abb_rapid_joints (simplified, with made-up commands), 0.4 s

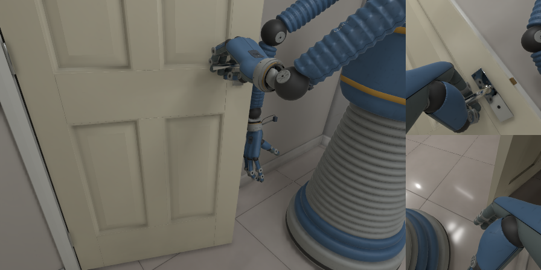R joints 60 10 -6 65 96 -32 -113, 335 -317 393, -58 21 -79, 80 34 -49, 154, tips 26 -17 196, 37 167 198, 7 168 200, -22 168 194. L joints 96 1 29 63 -102 62 33, 721 -197 993, 6 -78 -62, -2 62 -78, 0, tips 26 -67 195, 38 -85 199, 7 -83 198, -22 -96 194. Torso joints 339. Camera 1195 566 1265, -39 -77 -51, -90 44 3
T_ROB_R: MoveAbsJ [60.4,10.3,-6.1,64.9,96.4,-32.4,-112.6], v10, fine, tool0;
T_ROB_R: g_MoveTo 153.6;
T_ROB_R: Set_thumb [26.4,-17.4,196.4];
T_ROB_R: Set_index [37.1,167.1,198.5];
T_ROB_R: Set_middle [7.0,167.9,199.6];
T_ROB_R: Set_ring [-22.1,168.5,193.7];
T_ROB_L: MoveAbsJ [95.7,0.7,28.6,62.9,-102.3,62.0,33.3], v10, fine, tool0;
T_ROB_L: g_MoveTo 0.0;
T_ROB_L: Set_thumb [26.3,-67.2,195.4];
T_ROB_L: Set_index [37.6,-85.1,199.2];
T_ROB_L: Set_middle [7.0,-83.1,198.3];
T_ROB_L: Set_ring [-22.2,-96.0,194.0];
Set_torso [339.0];

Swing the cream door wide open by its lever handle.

T_ROB_R: MoveAbsJ [60.2,10.3,-6.1,64.7,96.4,-32.4,-112.6], v10, fine, tool0;
T_ROB_R: Set_thumb [26.3,-17.3,196.4];
T_ROB_R: Set_index [37.1,167.0,198.5];
T_ROB_R: Set_ring [-22.1,168.4,193.7];
T_ROB_L: MoveAbsJ [97.5,6.1,24.0,59.8,-108.4,66.4,30.3], v300, fine, tool0;
T_ROB_L: Set_thumb [26.1,-65.5,195.1];
T_ROB_L: Set_index [37.5,-84.3,199.3];
T_ROB_L: Set_middle [7.4,-85.0,198.8];
T_ROB_L: Set_ring [-22.2,-92.8,192.7];
Set_torso [340.1];
